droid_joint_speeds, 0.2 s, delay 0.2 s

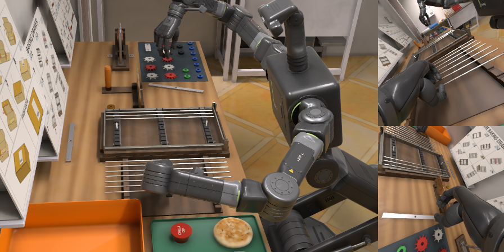R joints 125 76 -82 102 115 -81 -19, 473 -332 971, 0 0 -100, 63 77 0, 22, tips 15 28 124, 24 65 125, 6 65 125, -10 40 66, -21 40 59. L joints 93 58 -68 70 133 -95 -70, 521 309 852, -16 -26 -95, -1 97 -26, 4, tips 17 -33 106, 18 -61 108, 7 -44 74, -10 -40 66, -22 -39 60. Torso joints 130. Base. Camera 639 1454 1803, -12 -83 -54, -99 11 5

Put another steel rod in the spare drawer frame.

[0.00, 0.00, 0.00, 0.00, 0.00, 0.00, 0.00, 0.77, 0.000, 0.000, 0.000, 0.000, 0.000, 0.000, 0.000, 0.000, 0.000, 0.000, 0.000, 0.000, 0.000, 0.000, 0.000, -0.07, 0.02, 0.00, 0.06, -0.01, 0.06, -0.03, 0.95, 0.000, 0.000, 0.000, 0.000, 0.000, 0.000, 0.000, 0.000, 0.000, 0.000, 0.000, 0.000, 0.000, 0.000, 0.000, 0.000, 0.000, 0.000, 0.00]
